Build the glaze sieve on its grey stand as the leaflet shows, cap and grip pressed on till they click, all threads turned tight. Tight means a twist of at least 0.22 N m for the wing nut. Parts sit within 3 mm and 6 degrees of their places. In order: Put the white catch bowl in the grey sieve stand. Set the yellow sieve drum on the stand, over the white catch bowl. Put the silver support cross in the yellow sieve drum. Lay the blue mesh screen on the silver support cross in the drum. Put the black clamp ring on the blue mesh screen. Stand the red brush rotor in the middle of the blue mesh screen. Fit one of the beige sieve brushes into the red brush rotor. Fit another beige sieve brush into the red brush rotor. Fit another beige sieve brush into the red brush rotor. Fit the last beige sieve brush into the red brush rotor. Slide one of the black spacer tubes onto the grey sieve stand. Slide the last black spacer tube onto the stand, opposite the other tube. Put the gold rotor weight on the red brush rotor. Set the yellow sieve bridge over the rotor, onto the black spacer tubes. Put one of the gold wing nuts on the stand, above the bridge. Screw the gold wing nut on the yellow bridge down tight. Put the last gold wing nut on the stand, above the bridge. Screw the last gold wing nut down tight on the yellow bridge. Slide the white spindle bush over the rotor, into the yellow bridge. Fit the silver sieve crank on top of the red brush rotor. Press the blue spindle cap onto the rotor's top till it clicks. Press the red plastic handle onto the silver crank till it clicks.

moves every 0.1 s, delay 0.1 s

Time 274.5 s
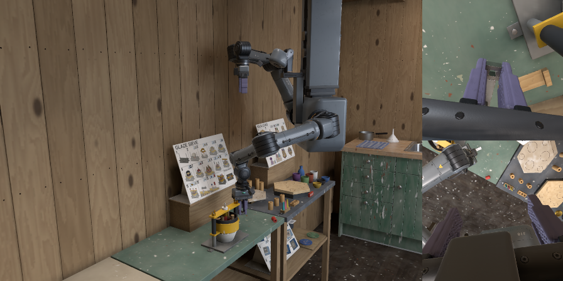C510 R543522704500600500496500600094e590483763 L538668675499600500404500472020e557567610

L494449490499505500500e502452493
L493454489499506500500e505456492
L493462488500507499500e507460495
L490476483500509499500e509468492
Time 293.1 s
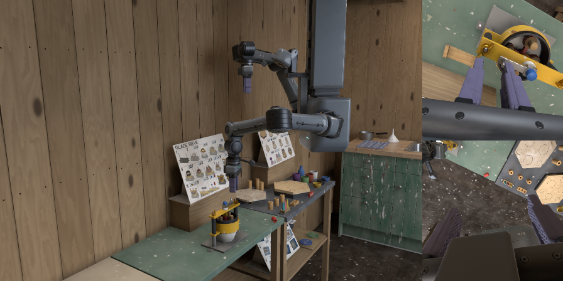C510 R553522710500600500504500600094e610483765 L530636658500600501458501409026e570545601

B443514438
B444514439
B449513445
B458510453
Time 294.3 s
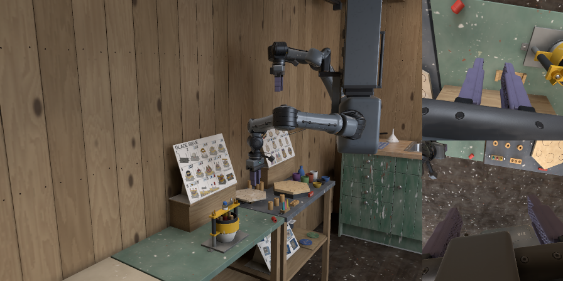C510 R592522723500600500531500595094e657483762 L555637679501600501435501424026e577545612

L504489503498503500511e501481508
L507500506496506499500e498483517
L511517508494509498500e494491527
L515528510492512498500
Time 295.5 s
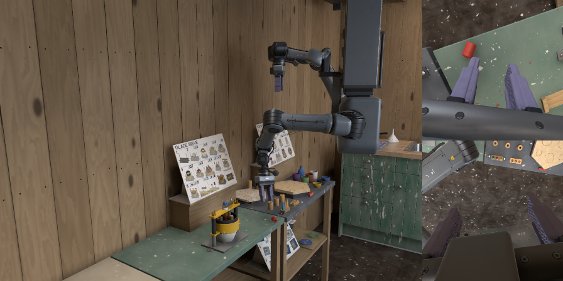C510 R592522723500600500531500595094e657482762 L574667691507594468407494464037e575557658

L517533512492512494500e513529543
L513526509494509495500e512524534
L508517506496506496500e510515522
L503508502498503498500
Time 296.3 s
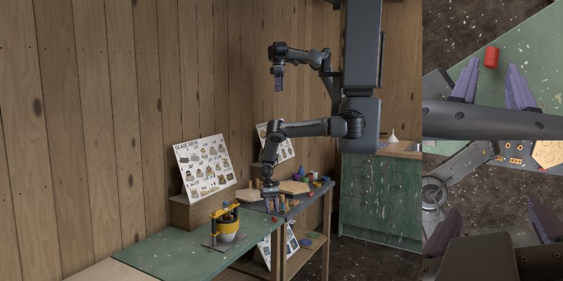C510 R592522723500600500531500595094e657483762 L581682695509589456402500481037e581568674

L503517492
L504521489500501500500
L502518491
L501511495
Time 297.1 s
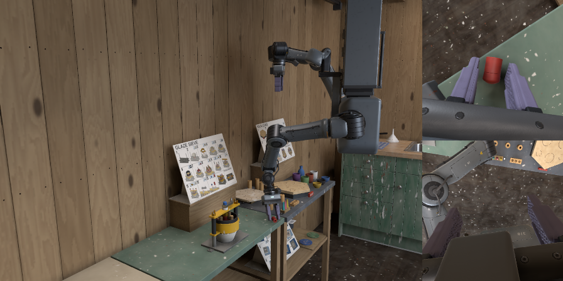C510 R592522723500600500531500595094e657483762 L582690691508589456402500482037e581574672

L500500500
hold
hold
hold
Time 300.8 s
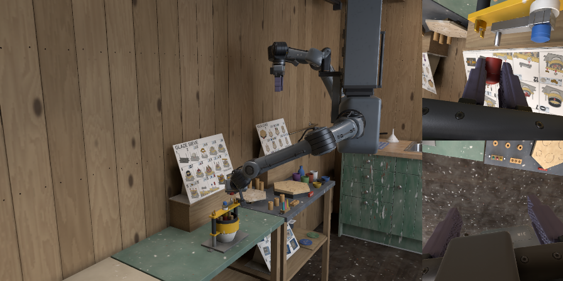C510 R592522723500600500531500595094e657482762 L523637651487553584401497487021e602563574

L500514500
L501511500e495500503
L500507500e498500502
L499503500e498502501
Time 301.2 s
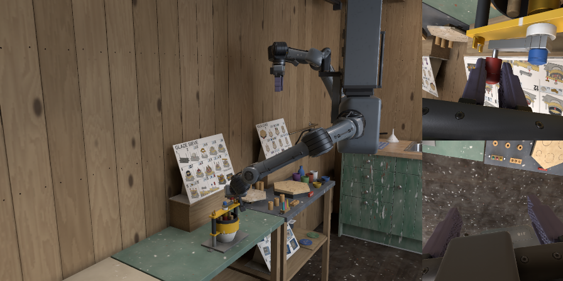C510 R592522723500600500531500595094e657483762 L523642651487553584401497487021e600564576

hold
hold
hold
hold
L500503500
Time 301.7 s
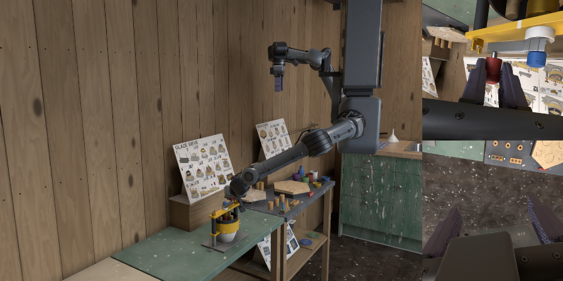C510 R592522723500600500531500595094e657483762 L523642651488553584401497487021e600564576

L500506500
L501506501498500501500
L500504501496500503500
L500504500495500504500
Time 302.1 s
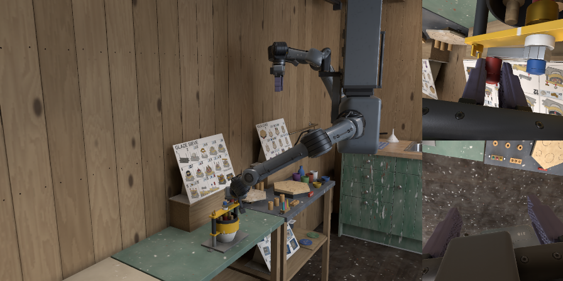C510 R592522723500600500531500595094e657483762 L523645651486555582401494487021e600564576

L501505500494500503500
L501505501494500503500
L501506501495500503500
L500508500496499502500
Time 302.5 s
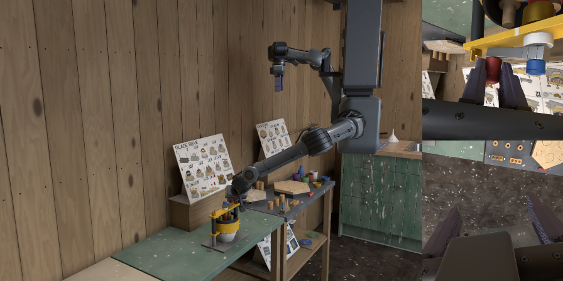C510 R592522723500600500531500595094e657482762 L523646652483560578401488488021e600563576

L500509500496499500500
hold
hold
hold
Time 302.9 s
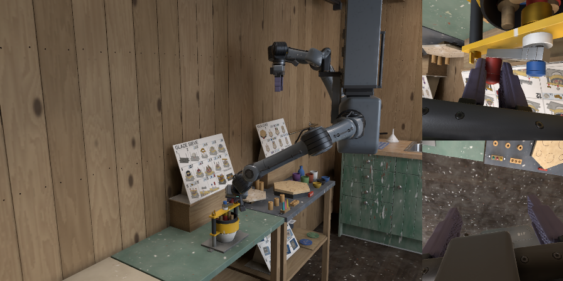C510 R592522723500600500531500595094e657482762 L523646652483561577402487488021e600563576

hold
L501506499499500499500
L501503498501500499500
L501501498502500498500
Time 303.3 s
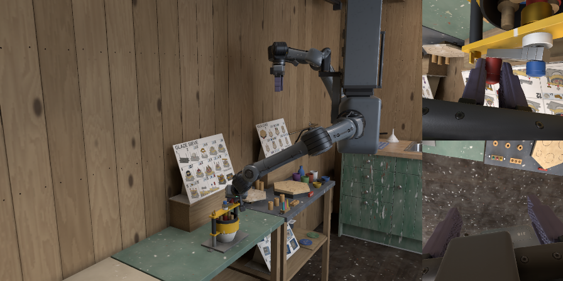C510 R592522723500600500531500595094e657483762 L523646652483561578402487489021e600563576

L501500498503500497500
L501499498504500496500
L500498498505499496500
L500497498505499496500
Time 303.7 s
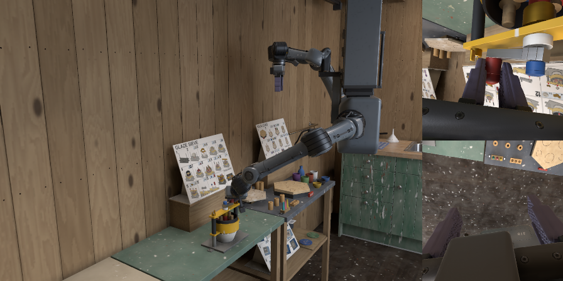C510 R592522723500600500531500595094e657483762 L523645651485557581401492488021e600564576

L500496499504500497500
L500495499503500498500
L499494500502500499500
hold
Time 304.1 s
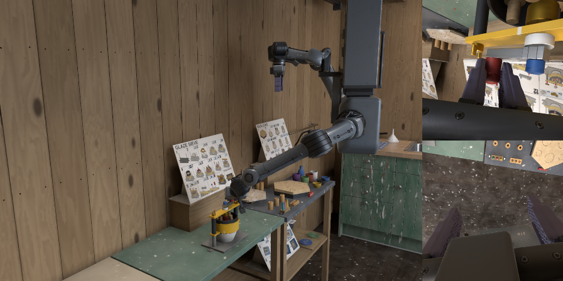C510 R592522723500600500531500595094e657483762 L523644651488553584401497487021e600565576

hold
hold
hold
L500498499504500497500
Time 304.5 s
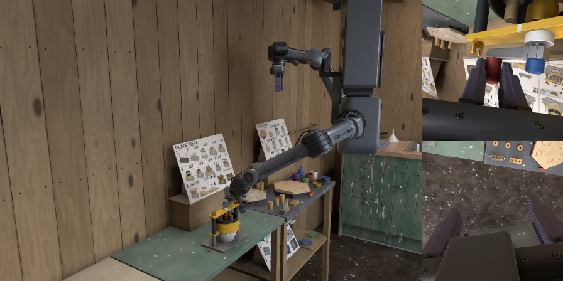C510 R592522723500600500531500595094e657483762 L523643651488553584401497487021e600565576

L500497498508499494500
L500497498509499494500
L500497498507499495500
L500498499504500497500
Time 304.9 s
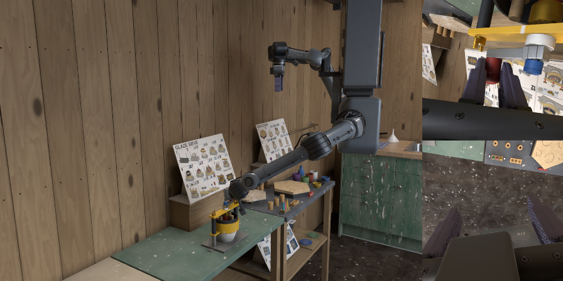C510 R592522723500600500531500595094e657483762 L523642650491544589401507486021e600568577

hold
L500502501497500502500
L501505501494500505500
L501506501493500505500
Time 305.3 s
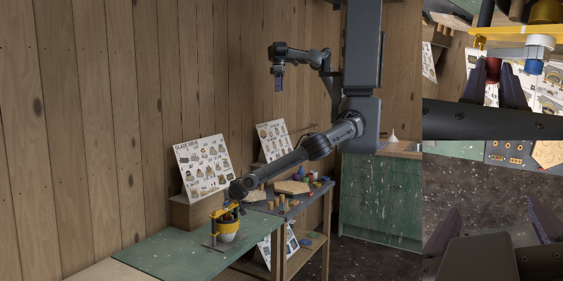C510 R592522723500600500531500595094e657483762 L523643650489547588401503486021e600567576

L501506501493500505500
L501504500495500503500
hold
hold
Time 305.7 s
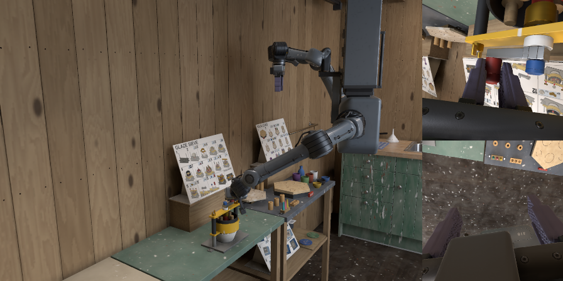C510 R592522723500600500531500595094e657483762 L523644651487552584401497486021e600565576

L500501500
L499501500500500500510
hold
hold
hold
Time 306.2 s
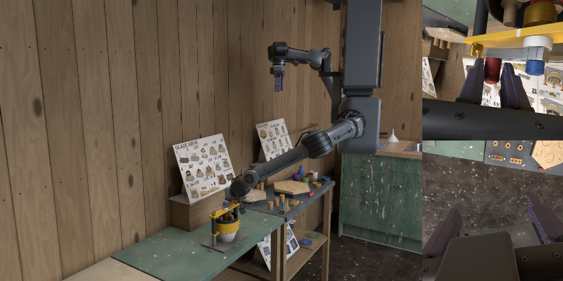C510 R592522723500600500531500595094e657483762 L523645650487553584401497486031e600566576

hold
hold
L501495493
L503490486
L503485482
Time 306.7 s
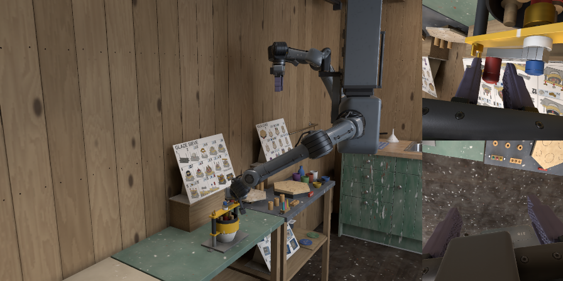C510 R592522723500600500531500595094e657483762 L524643649487552584401497486031e602564574

L503481483500500499528e510488492
L500477486496500499500
L497475489491500499500
L495475489487500498500
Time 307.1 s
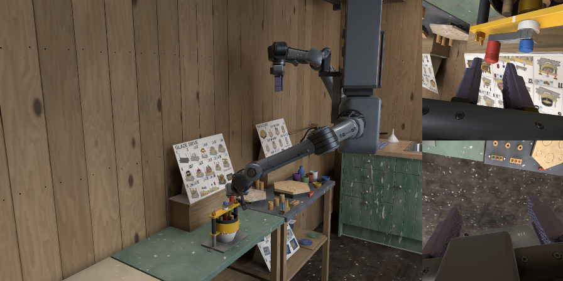C510 R592522723500600500531500595094e657482762 L524634642487556582401497486031e605559571

L495476486485500497500
L494476485484500496500
L494477484483500496500
L494477485483501497500
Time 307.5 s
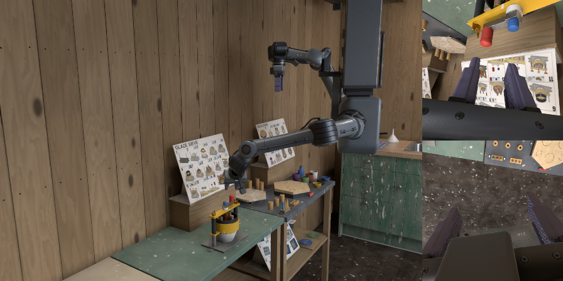C510 R592522723500600500531500595094e657482762 L521623636489573567401498486050e603550574

L494478486484501497500
L496483489487500497500
L497489492491500498500
L499495496
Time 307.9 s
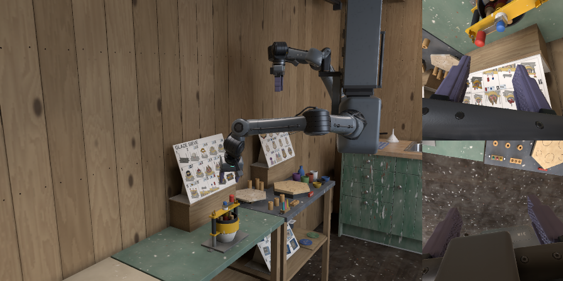C510 R592522723500600500531500595094e657482762 L519615630492586550401498487059e599543579

hold
L500501500499500500500
hold
hold
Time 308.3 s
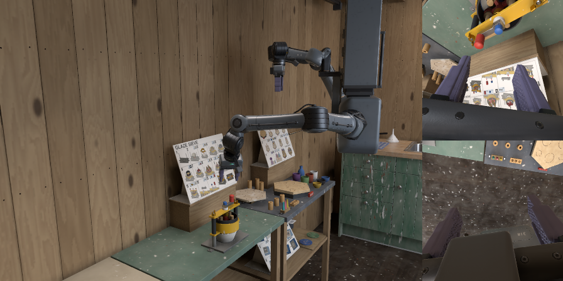C510 R592522723500600500531500595094e657482762 L519614629492587548401498487059e598542579

hold
hold
hold
hold
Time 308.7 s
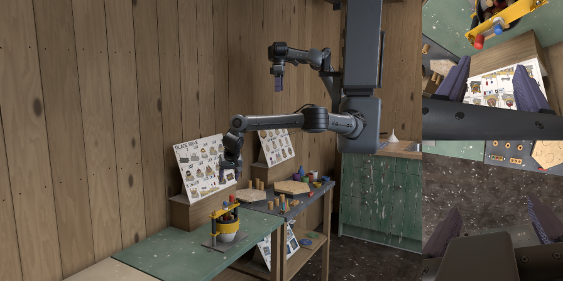C510 R592522723500600500531500595094e657482762 L519614629492587548401498487059e598542579

hold
hold
hold
hold
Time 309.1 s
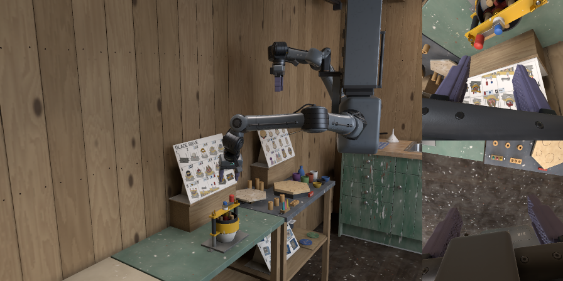C510 R592522723500600500531500595094e657482762 L519614629492587548401498487059e598542579

done
